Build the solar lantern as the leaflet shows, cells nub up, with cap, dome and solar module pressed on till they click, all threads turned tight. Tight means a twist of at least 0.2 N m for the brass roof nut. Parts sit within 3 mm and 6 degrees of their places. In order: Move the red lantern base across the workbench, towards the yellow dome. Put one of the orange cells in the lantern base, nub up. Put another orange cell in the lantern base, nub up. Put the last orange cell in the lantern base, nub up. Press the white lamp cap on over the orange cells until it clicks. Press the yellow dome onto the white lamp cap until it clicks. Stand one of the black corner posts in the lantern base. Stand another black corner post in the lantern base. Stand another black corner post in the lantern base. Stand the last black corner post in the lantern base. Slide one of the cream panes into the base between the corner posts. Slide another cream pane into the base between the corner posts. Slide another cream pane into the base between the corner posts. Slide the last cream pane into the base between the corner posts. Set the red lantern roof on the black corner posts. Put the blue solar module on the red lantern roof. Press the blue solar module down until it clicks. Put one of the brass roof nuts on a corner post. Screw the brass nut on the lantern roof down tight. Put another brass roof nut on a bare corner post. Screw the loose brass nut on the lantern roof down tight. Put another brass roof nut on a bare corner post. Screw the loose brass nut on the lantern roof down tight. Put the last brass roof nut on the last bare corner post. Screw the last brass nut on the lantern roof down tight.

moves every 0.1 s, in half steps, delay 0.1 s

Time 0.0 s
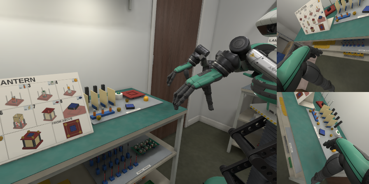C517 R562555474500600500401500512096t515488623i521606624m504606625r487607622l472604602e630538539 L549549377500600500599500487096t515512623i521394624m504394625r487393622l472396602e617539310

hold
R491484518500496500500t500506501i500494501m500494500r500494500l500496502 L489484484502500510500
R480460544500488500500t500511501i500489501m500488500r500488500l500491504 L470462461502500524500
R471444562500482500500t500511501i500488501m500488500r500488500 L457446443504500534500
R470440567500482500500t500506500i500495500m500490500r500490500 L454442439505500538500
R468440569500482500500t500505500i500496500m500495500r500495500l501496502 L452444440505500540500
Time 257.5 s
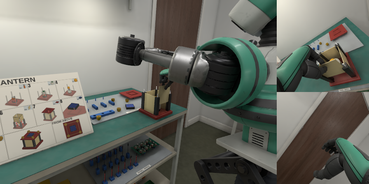C517 R638519535474577559468436570071t515504625i521590625m504590625r488590622l473591609e721512434 L540559463488598513576517438000t515458623i516447625m506455563r490457556l478458551e493505395

L500570497
L500550500
L500528500
L500510500
hold
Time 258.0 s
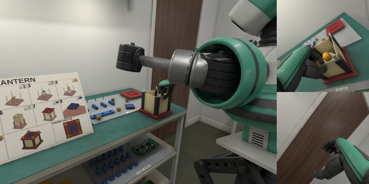C517 R638519535474577559468436570071t515504625i521590625m504590625r488590622l473591609e721512434 L540572463488598513576517438000t515458623i516447625m506455563r490457556l478458551e493512397

hold
L500500500t503489496i502513495
Lt499500500i500501500
Lt500501500i500499500
Lt500502500i500499500
Lt501502500i500498500
Lt501502500i500498500
Lt501507500i499493499m500502503r500502503l500501503
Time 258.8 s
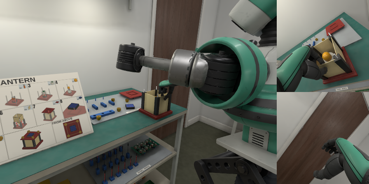C517 R638519535474577559468436570071t515504625i521590625m504590625r488590622l473591609e721512434 L540572463488598513576517438000t515461623i516445626m506455563r490457556l478458551e493512397

Lm500501504r500503504
Lt500505501i499495500m500501507r500502506l501502506
Ll500501503
Lt500501501m500500502l500500503
Lm500500502r500500502l500500502
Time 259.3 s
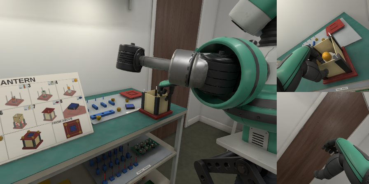C517 R638519535474577559468436570071t515504625i521590625m504590625r488590622l473591609e721512434 L540572463488598513576517438007t515468625i515438625m506456570r490460563l478460557e493512397

Lm500500502r500500502
Lr500500502
Lm500500502r500500502l501500501
Rt500499500i500501500m500499500 Lm500500502
Rt500496500i499505500m500488498r500494499l500499500
Rt500491500i496510500m500468483r500471490l502482502 Ll500501501
Rt500487499i495512499m502457461r502453467l506456490 Lm500500501
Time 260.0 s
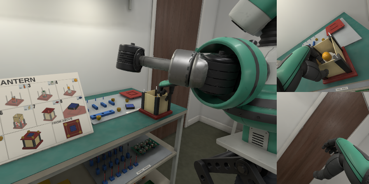C517 R638519535474577559468436570072t515501625i520593626m504583624r488586621l473589609e721512434 L540572463488598513576517438007t515468625i515438625m507456573r490460566l479460559e493512397

Rt500488498i495510498m502469455r503459452l507450464
Ri498505498m502486469r502480457l503470454
Rt500497499r501496477l500493465
Rm500499495l500501486
Rr500500498
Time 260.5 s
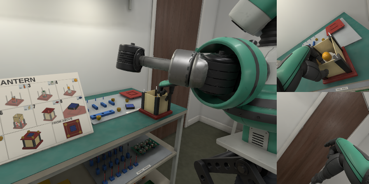C517 R638519535474577559468436570071t515488623i515605624m506544576r490540568l478538564e721512434 L540572463488598513576517438007t515468625i515438625m507456574r490460566l479461559e493512397

Rr500500498l501500498
L501492499
Rl501500498 L501470499
Rl500500498 L500446500e501470496
L500436500
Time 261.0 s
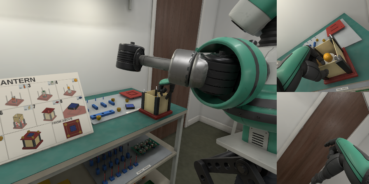C517 R638519535474577559468436570072t515488623i515605623m506544574r490540566l479538561e721512434 L540567463488598513576518438007t515468625i515438625m507456574r490460566l479461559e493510396

L500444500
Rl500501499 L500468500
hold
hold
hold
hold
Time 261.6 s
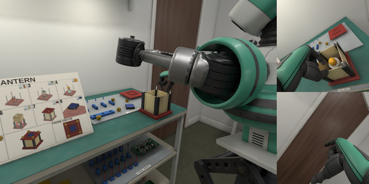C517 R638519535474577559468436570072t515488623i515605623m506544574r490540566l479539559e721512434 L540559463488598513576518438007t515468625i515438625m507456574r490460566l479461559e493506395

hold
B501500501
B505498505
B513495512
B520491519
L499502507 B527489525
B532487530
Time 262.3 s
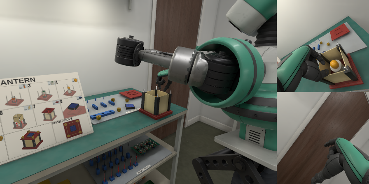C517 R631518542471576558466436568072t515488623i515605623m506544574r490540566l479539559e719512442 L536559466488598513579518441007t515468625i515438625m507456574r490460566l479461559e492506397

B536486534
B538484536
B540484537
B540484537
B537486535
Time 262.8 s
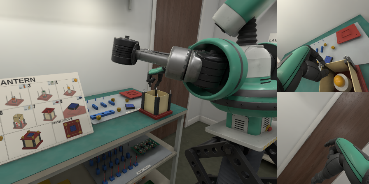C517 R607519565464577553457436563072t515488623i515605623m506544574r490540566l479539559e707512475 L523559478486598511586518452007t515468625i515438625m507456574r490460566l479461559e487506402

B533487531
B528489526
B522491521
B515494514
B508496507
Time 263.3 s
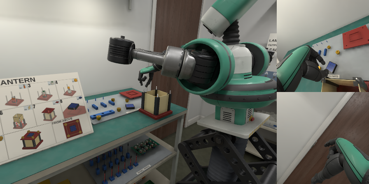C517 R585519581459577549451436559072t515488623i515605623m506544574r490540566l479539559e693512505 L510559485485598509590517461007t515468625i515438625m507456574r490460566l479461559e483506407

hold
hold
hold
hold
hold
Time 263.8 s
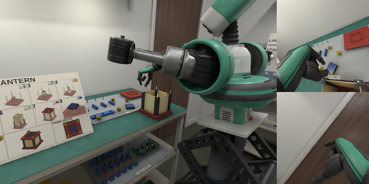C517 R585519581459577549451436559072t515488623i515605623m506544574r490540566l479539559e692512506 L510559485485598510590518461007t515468625i515438625m507456574r490460566l479461559e483506407

hold
hold
hold
hold
hold
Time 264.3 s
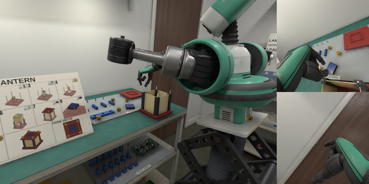C517 R585519581459577549451436559072t515488623i515605623m506544574r490540566l479539559e692512506 L510559485485598510590518461007t515468625i515438625m507456574r490460566l479461559e483506407

R468528493490498499500 L475500528508510493500t500502500i500498500
R435556484478496499500 L451504556514520485500t500508500i500492500
R417572481473494497500 L436522569517524481500t500513500i500487500
R418572483476494498500 L434542570517524481500t500517500i500483500e491528468
R423572482476496498500 L436552569518522483500t500518500i500483500e493530476
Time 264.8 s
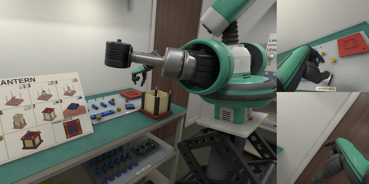C517 R572530578458583536448446566072t515488623i515605623m506544574r490540566l479539559e685518513 L501562497497598519586512450021t515478625i515428625m507456574r490460566l479461559e481510401

R424570481476496498500 L439552570518522483500t500518500i500483500e497536490
R423568480476494498500 L441552569517524481500t500518500i500483500e499534498
R422570481474494499500 L438554568516524479500t500517499i500483499e502532511
R422570481474496499500 L438554568516522479500t500515498i500486498e505532525
R423572482476496498500 L439554570515522478500e510534538
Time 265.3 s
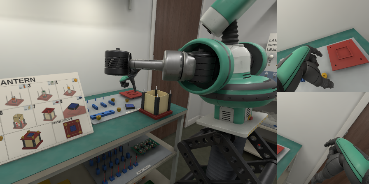C517 R552549572459590514444463574072t515488623i515605623m506544574r490540566l479539559e668531523 L487577516519594528575504434063t515506625i515400625m507456574r490460566l479461559e480518401

R425568483477494500500 L441552569513522479500t500504499
R427568482477494500500 L443546565512520481500
R424570481476496498500 L461530544510512490500
R423570482476496498500 L482512517507504496500
R424570481475496501500
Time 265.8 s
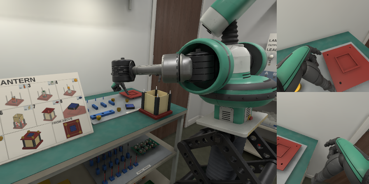C517 R531568566460591491440482578072t515488623i515605623m506544574r490540566l479539559e649540526 L475587531539587531564499423072t515512623i515395624m507456574r490460566l479461559e485527413

R426570480475496501500 L499498498
R424572481477496500500
R425568483477496500500
R452546489484498500500
R482516497
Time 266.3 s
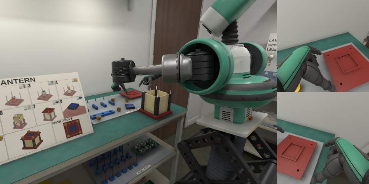C517 R512587560462587468436500577072t515488623i515605623m506544574r490540566l479539559e626546524 L475587531539587532564500423072t515512623i515395624m507456574r490460566l479461559e485528413

hold
hold
hold
hold
hold
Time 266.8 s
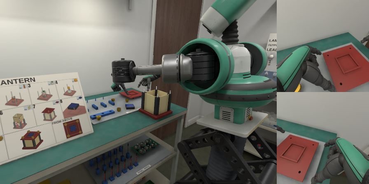C517 R511588560462587468436500577072t515488623i515605623m506544574r490540566l479539559e623547523 L475587531539587532564500423072t515512623i515395624m507456574r490460566l479461559e485528413

R499498503 L500500500
hold
hold
L499500498
hold
hold
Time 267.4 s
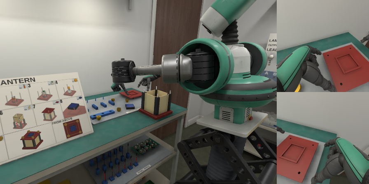C517 R511588561462587468436500577072t515488623i515605623m506544574r490540566l479539559e623547523 L475588530539587532564500423072t515512623i515395624m507456574r490460566l479461559e485528413

hold
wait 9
R493508495500498500500 L499514498
R483516491 L499528498500502500500
R481520490500498500500 L499538498
R483522491 L500536500
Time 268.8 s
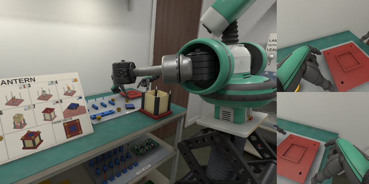C517 R508590559462587467435500576072t515488623i515605623m506544574r490540566l479539559e620548522 L475593530539586531563500423072t515512623i515395624m507456574r490460566l479461559e486531414

R490528494 L504528502
R495530496 L507516505
R496522498 L506508503
R494512494
hold
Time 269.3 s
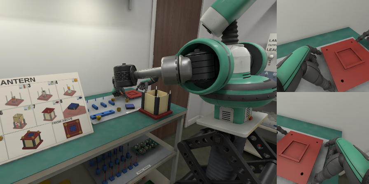C517 R506596558462586467435500576072t515488623i515605623m506544574r490540566l479539559e618549520 L476597531539586531563500423072t515512623i515395624m507456574r490460566l479461559e487533415

R498502497
hold
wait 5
R502498499
hold
hold
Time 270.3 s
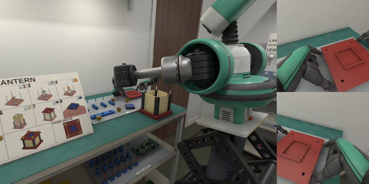C517 R506597558462587467435500576072t515488623i515605623m506544574r490540566l479539559e618550520 L476597531539586531563500423072t515512623i515395624m507456574r490460566l479461559e487533415

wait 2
R499500498 L501500502
R495500496 L505500504
R492500493500498500500 L508500507e501492506
R492498493 L508498507
hold
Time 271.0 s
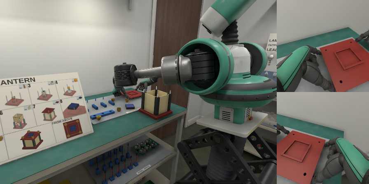C517 R505597557462587467435501576072t514487623i515605623m506544574r490540566l479539559e617550520 L477597532539587531563500423072t515512623i515395624m507456574r490460566l479461559e487532416

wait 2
Rt502501500 L503500501t501500500
R499500498
R498500497 L503500501
R495500496t502501501 L506498503
R495500496t503501501 Lt502500500
Ri501499500 Li502500500
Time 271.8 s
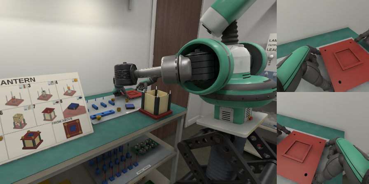C517 R504597556462587467435501576072t514487622i515605623m506544574r490540566l479539559e617550520 L477597532539587532563500423072t514512623i514394623m507456574r490460566l479461559e487532417

Rt504502500i501498500
Ri501497501 Lt503500500
Rt504502501i501496502 Lt504500500i503501500
Rt507502500i502494502 Li503502501
Rt507503500i502493502 Li503503501
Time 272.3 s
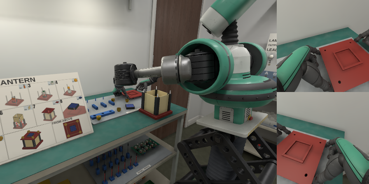C517 R504597557462587467435500576071t514487622i514604624m506544574r490540566l479539559e617550520 L477597532539587531563499423072t514512623i515395623m507456574r490460566l479461559e487532417

Rt506504500i502492502 Lt504500500i503505502
R497500495500500500500t504504501i501492502 Li503506502
Rt502505502i501491503 Li503507503
Rt503504501i501491502 Lt503499500i502508503
Rt506503501 Li502508502
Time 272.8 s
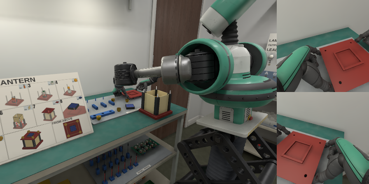C517 R504597557462587468435499576067t515489622i515600625m506544574r490540566l479539559e617550520 L477597532539587532564500423071t515513622i515398625m507456574r490460566l479461559e487532417

Rt504502501i502492502 L506500503t503497500i502508502
Rt502502501 Lt505496501
Rt502502500
Rt504502500 Lt503497501
Rt506501500i502495501 Lt505498500
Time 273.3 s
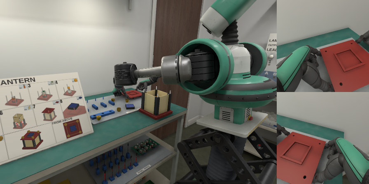C517 R504596557462587468435499576065t515490623i515597626m506544574r490540566l479539559e617550520 L477597532538587532564500423067t516511623i515401626m507456574r490460566l479461559e487532417

Rt506501500 Lt505499500
Rt504502501i502496501 Lt505499500
hold
Ri501497501 Lt504499500
Rt502502500 Li502505501
Rt502501499 Lt503499500
Ri501498500
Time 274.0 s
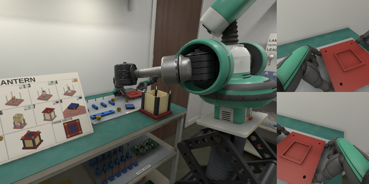C517 R504596557462587468435500576064t516491623i516598626m506544574r490540566l479539559e617550520 L477597532538587532564500423066t517509623i515401626m507456574r490460566l479461559e487532417

Rt504500500 Lt502499500
Ri501499500
Rt503500500 Li502505501
Rt503501500
Li502506501
Ri502498501 Li502506502
Li502507502
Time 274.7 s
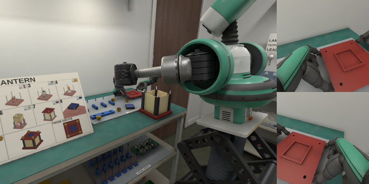C517 R504596557462587468435500576064t516491622i515598626m506544574r490540566l479539559e617550520 L477597532538587532564500423065t516509622i516402625m507456574r490460566l479461559e487532417

hold
hold
R494494494 L509494504
R493486492i502499500 L510484506
R493464492 L510464506i502505501
R493442492 L511444503
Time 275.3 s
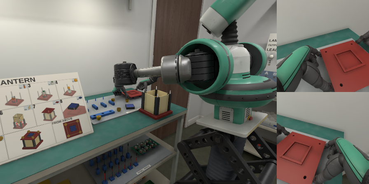C517 R504594557462587468435500576064t515491622i515597626m506544574r490540566l479539559e617549521 L477594533538587532564500423064t516509622i515404626m507456574r490460566l479461559e487531416

R493422492i503500500 L511426503i503503501
R495414491 L511414503
R493406492 L511406503e492456493
R493404492i503499501 L511404503e494454494
R493400492 L509402504i504503501e497458495
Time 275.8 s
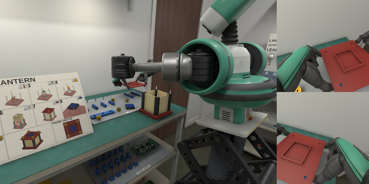C517 R504575557462587468435500576064t514491622i515597625m506544574r490540566l479539559e618543523 L477576532538587532564500423064t515509622i514403626m507456574r490460566l479461559e484523414

R495406491i503498501 L512408505e499464498
R495438491 L511440503
Li504503501
L509494504i505502501
hold
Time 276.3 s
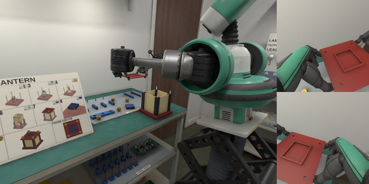C517 R504561557462587468435500576064t514491622i515597626m506544574r490540566l479539559e618536525 L477561532538587532564500423064t515509622i515403626m507456574r490460566l479461559e484516413

hold
R494494490
Ri504499501 B497500500
B486500499
Li505502501 B471501498
B459502498
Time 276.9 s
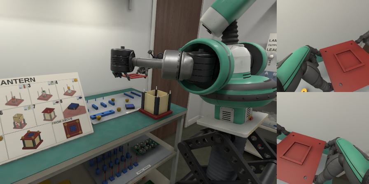C517 R506562555463587467435501576064t514491622i515598626m506544574r490540566l479539559e622536521 L479562531539587531564499423064t515508622i515402626m507456574r490460566l479461559e487516408

Ri504499500 B455502497
Ri504500500 B459501497
Li505502500 B473500498
hold
hold
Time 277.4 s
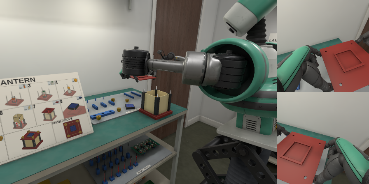C517 R521559539462587469436499577064t514491622i515598626m506544574r490540566l479539559e633536508 L493559515538587532564501423064t515508622i516402625m507456574r490460566l479461559e498516396

hold
Li504503501
Ri504499501 Li504504502
Li504505502
hold
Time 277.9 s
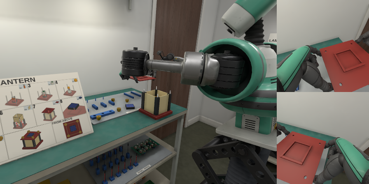C517 R520560540462587468436500577064t514492622i515598626m506544574r490540566l479539559e632536508 L492561516538587531564500423064t515508622i516402625m507456574r490460566l479461559e497516396

Li504506501
hold
hold
Ri504500500 Li503505502
hold
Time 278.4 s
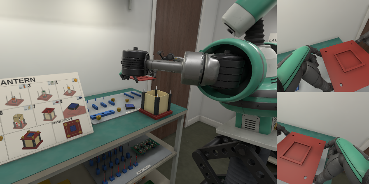C517 R519561540462587468436500577064t514491622i515598626m506544574r490540566l479539559e632536508 L492561516538587531564500423064t515508622i516404626m507456574r490460566l479461559e497516396

Ri504501500
R494498490 L513498502
R505496462 L522498475i504505501
R520496428i504500500 L537498441i504504501
R531496403 L549496415
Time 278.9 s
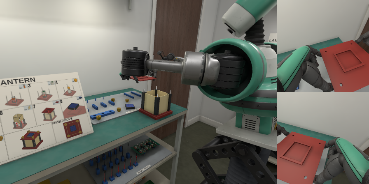C517 R521561537462587468436500577064t514492622i516599626m506544574r490540566l479539559e637537509 L493561513538587531564500423064t515509622i515404626m507456574r490460566l479461559e495515390

R535496391 L556494402i504503501
R537496390498496501500i504500501 L555496400e488492402
R534498393i503499501 L552500404499502498500i505503501e495492410
R534498396 L553500408e502496413
R534500396 L553500408
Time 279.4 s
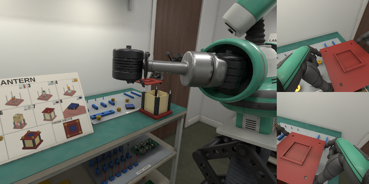C517 R531560514462587469436500577064t514492622i516598626m506544574r490540566l479539559e648540509 L503561490537587533565501424064t515508622i515403626m507456574r490460566l479461559e493514369

R534496396 L552496407
R535500395 L551500409
R528498414498496501500 L544500425
R520498435 L536500446i505503501
R507498461i504500500 L523500472
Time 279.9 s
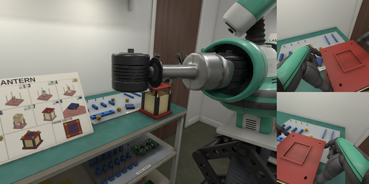C517 R541560489462587468436499576064t513491622i515598626m506544574r490540566l479539559e656542508 L513561464538587533565501424064t515508622i515403626m507456574r490460566l479461559e497516344

R499498479
L511498503
hold
Ri504499501
L511498503i505504501
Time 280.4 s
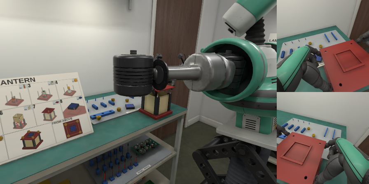C517 R542561487462587468435500576064t513492622i515598625m506544574r490540566l479539559e656542508 L514561462538587532565500424064t515508622i515402626m507456574r490460566l479461559e498516342

Ri504498501
hold
Li505504502
Li505505502
hold
hold
Ri505498501 Li505505501
Li505504501
hold
Li505503501
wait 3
Ri505499501
Li505504501
hold
